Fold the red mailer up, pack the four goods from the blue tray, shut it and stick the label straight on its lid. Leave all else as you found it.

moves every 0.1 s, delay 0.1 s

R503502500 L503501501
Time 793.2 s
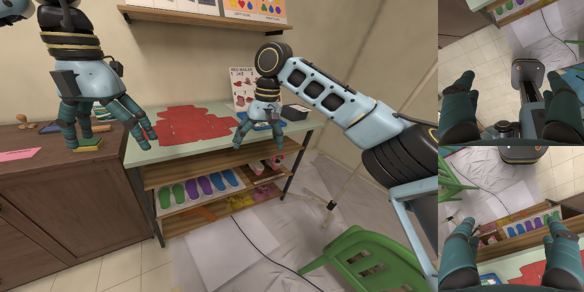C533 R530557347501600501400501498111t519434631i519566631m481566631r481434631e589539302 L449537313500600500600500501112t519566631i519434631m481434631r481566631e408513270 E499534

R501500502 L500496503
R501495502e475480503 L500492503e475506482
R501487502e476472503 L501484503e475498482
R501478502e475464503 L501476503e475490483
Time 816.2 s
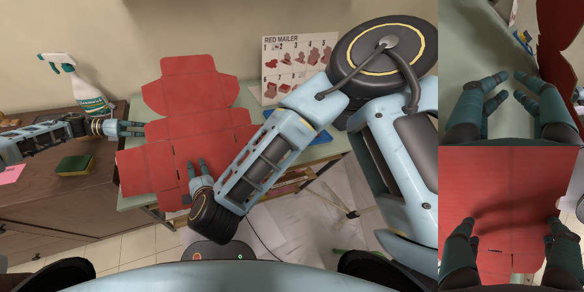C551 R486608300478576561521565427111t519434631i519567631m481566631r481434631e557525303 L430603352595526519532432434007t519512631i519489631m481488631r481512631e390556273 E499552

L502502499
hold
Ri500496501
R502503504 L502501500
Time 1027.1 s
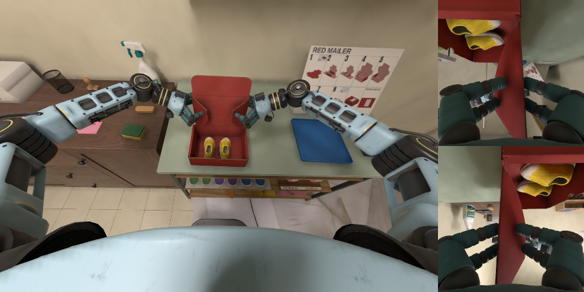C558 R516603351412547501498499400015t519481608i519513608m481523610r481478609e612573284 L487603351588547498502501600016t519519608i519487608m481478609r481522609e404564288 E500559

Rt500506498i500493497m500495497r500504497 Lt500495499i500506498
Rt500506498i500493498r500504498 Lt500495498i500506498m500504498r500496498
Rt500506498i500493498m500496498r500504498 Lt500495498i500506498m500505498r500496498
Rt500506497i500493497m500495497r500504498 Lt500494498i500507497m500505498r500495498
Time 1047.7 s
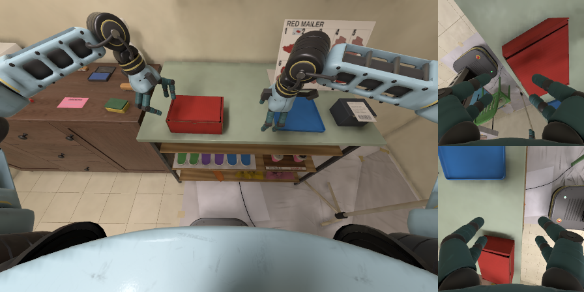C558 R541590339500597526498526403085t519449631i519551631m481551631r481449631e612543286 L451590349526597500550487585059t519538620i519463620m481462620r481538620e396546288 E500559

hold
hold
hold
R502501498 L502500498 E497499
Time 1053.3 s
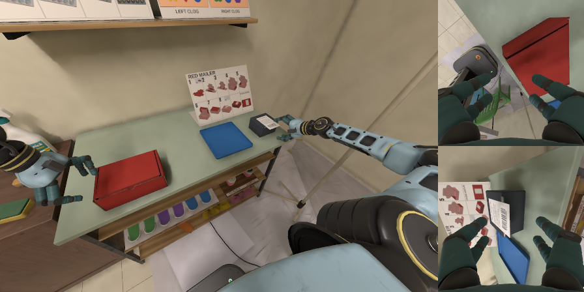C544 R578614406461556573527583451072t519457632i519545631m481544631r481456631e614562296 L402594307523597513502487599059t519538620i519463620m481462620r481538620e383551227 E471545

R492513528t500511500i500489500m500489500r500511500
R495510520t500511500i500489500m500489500r500511500
Rt500512500i500488500m500488500r500512500
R502508510t500505500i500489500m500490500r500510500
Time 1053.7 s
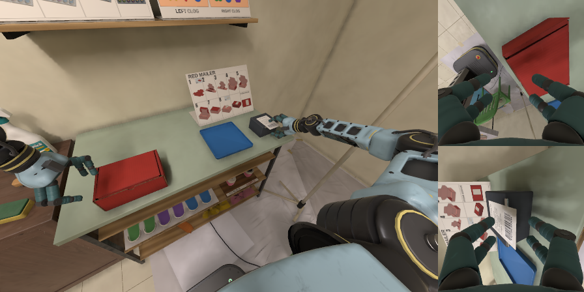C544 R574615411462557573527582450046t519470632i519533631m481532632r481468632e610559303 L402594307523597513502487599059t519538620i519463620m481462620r481538620e383551226 E471545

Rt500505500i500495500m500494500r500506500
Rt500506499i500494499m500494499r500506499
Ri500494499m500494499r500506499
Rt500506500i500494500m500494500r500506500
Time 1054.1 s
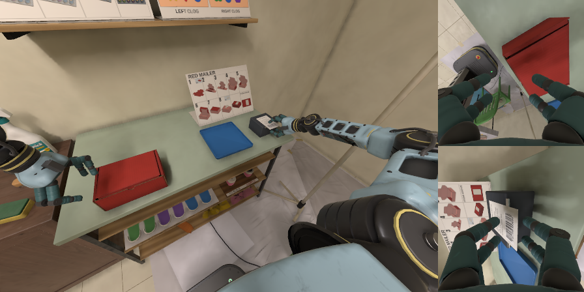C544 R574615412462557573527582450031t519477631i519525631m481524631r481476631e610559304 L402594307523597513502487599059t519538620i519463620m481462620r481538620e383551226 E471545

Rt500505500i500495500m500495500r500505500
Rt500505500i500496500m500495500r500505500
Rt500505500i500495500m500495500r500505500
Rt500505500i500495500m500495500r500505500
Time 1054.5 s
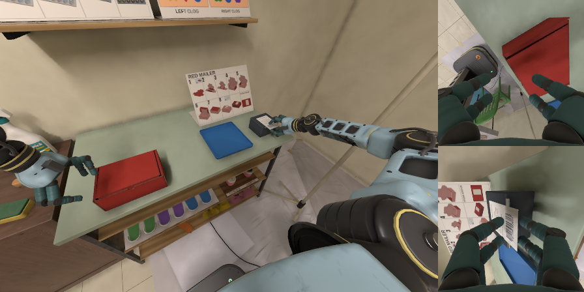C544 R574615412462557573527582450020t519483631i519519631m481519631r481482631e610559304 L402594307523597513502487599059t519538620i519463620m481462620r481538620e383551226 E471545

Rt500505500i500495500m500495500r500505500
Rt500505500i500495500m500495500r500505500
Rt500505500i500495500m500495500r500505500
Rt500505500i500495500m500495500r500505500
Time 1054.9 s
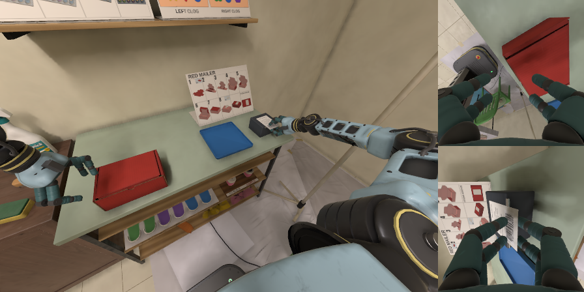C544 R574615412462557573527582450008t519489631i519514631m481513631r481487631e610559304 L402594307523597513502487599059t519538620i519463620m481462620r481538620e383551226 E471545

Rt500505500i500495500m500495500r500505500
Rt500505500i500495500m500495500r500505500
Rt500504500i500495500m500495500r500505500
Rt500500499i500495500m500495500r500505500
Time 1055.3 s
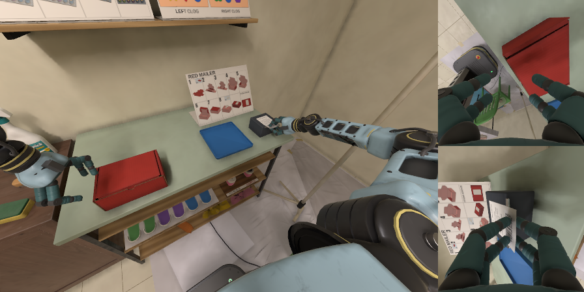C544 R574615412462557573527582450000t519493632i519510631m481509632r481492631e610559304 L402594307523597513502487599059t519538620i519463620m481462620r481538620e383551226 E471545

Rt500504498i500495498m500495498r500505498
Rt500509495i500489494m500488494r500512494
Rt500514493i500483490m500482489r500518489
Ri500483490m500482489r500518489
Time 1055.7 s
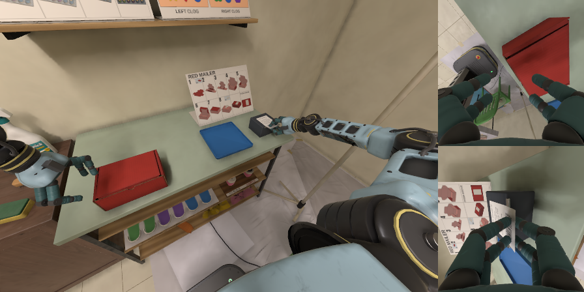C544 R574615412462557573527582450000t519494630i519507631m481507631r481494631e610559304 L402595307523597513502487599059t519538620i519463620m481462620r481538620e383551227 E471545

Ri500484491m500483490r500517490
hold
hold
R506504504499500503500t500512495
R507497502
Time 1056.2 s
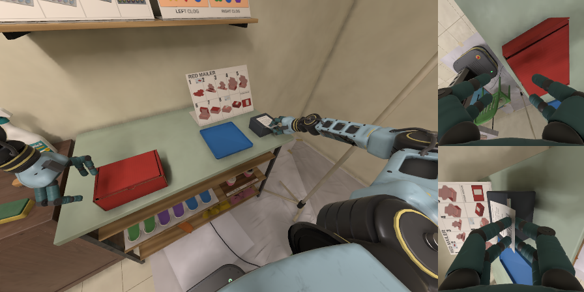C544 R574615412462557573527583450000t519495630i519507630m481506630r481494630e610559304 L402595307523597513502487599059t519538620i519463620m481462620r481538620e383551226 E471545

R507487499499499502500
R508476497500499501500
R508465497
R505459500
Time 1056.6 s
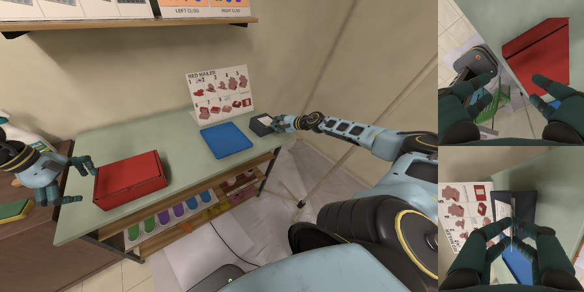C544 R575609410461556573526583450000t519496630i519507630m481505630r481494630e612560299 L402594307523597513502487599059t519538620i519463620m481462620r481538620e383551226 E471545

R488459502500499501500
R469460503
R447461498500499501500
R432463491
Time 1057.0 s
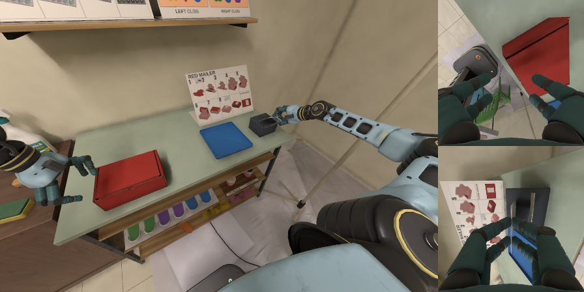C544 R570596410461556573526583450000t519496630i519507630m481505630r481494630e613559298 L402594307523597512502487599059t519538620i519463620m481462620r481538620e383551226 E471545

R423469479
R420478467
R421487457
R422494451
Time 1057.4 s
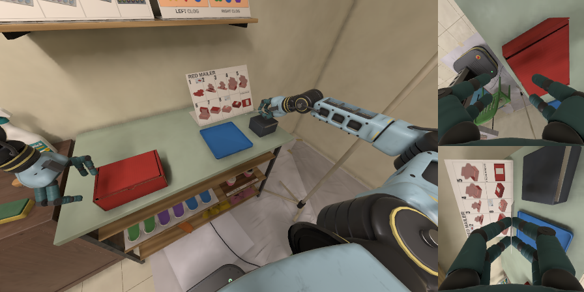C544 R546586403460556573527583451000t519496630i519507630m481505630r481494630e612557300 L402595307523597512502487599059t519538620i519463620m481462620r481538620e383551226 E471545

R423498448501500501500
R423500447 L500501501500499500500t500503505i500495508m500496508r500504508
R423501446 L493502508499494499500t500512511i500487511m500488511r500512511
R423500446 L485504518497488497500
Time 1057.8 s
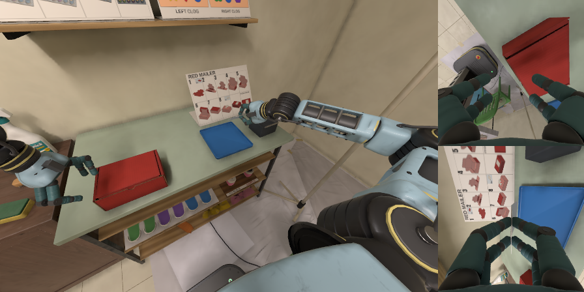C544 R521585387461556573527583451000t519496630i519507630m481505630r481494630e609556306 L402594307523597513501487599064t519540623i519460623m481460623r481540623e383551227 E471545

R423501446e449483553 L476505528496481496500i500489506m500489506r500511506
R423501446e436480557 L470506535495477495500t500505502m500494502r500506502
R422502448500500501500e422478558 L466507539495474494500
R421503448e410476555 L465507540495473494500
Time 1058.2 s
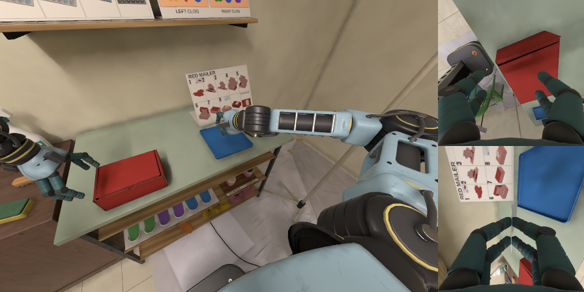C544 R497585370461556573527583451000t519496630i519507630m481505630r481494630e595552320 L394596316525596512482492598088t519552631i519447631m481448631r481552631e387551236 E471545

R420504450e398478548 L468507536495475495500
R419504452e391481538 L474506529496479497500
R419505453e384485525 L484504518497486498500
R418506453e382489512
